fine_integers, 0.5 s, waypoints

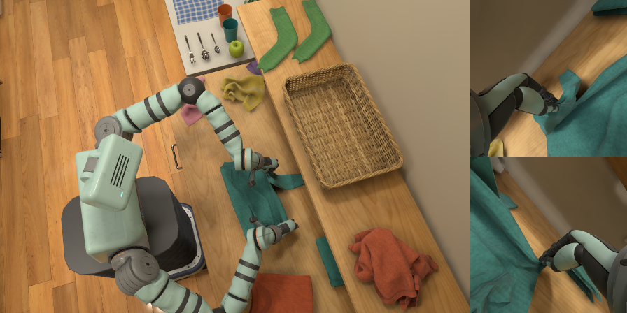R 607 -203 837, 27 3 -96, 96 10 27, 0, tips 10 38 103, 18 38 104, 3 43 107. L 593 16 898, 1 0 -100, -100 -5 -1, 0, tips 12 -31 105, 18 -42 106, 4 -41 105. Base. Camera 384 -383 2130, 7 37 -93, 96 -28 -4
60660,-20262,83676,19653,21917,2974,0,1013,3797,10283,1775,3760,10391,301,4341,10746,59304,1626,89818,-22776,21612,-86,0,1229,-3126,10537,1811,-4224,10556,382,-4148,10498,0,0,0

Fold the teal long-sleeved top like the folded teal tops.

59365,-20356,83625,19010,21221,4172,28,1897,7280,7880,1377,1378,8771,492,2452,9574,54875,1045,88377,-23147,21286,-16,0,1965,-7479,7673,1404,-1327,8755,461,-2805,9625,-1,3,-1
